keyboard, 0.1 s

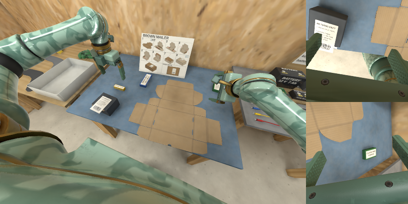R 309 368 364, -1 70 72, 14 -71 69, 110. L -202 330 418, 0 100 0, 93 0 -37, 110. Base. Camera 600, 0 80 59, 100 0 0

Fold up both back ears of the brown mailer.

R> d3 f10 s5 k3 e7 j5
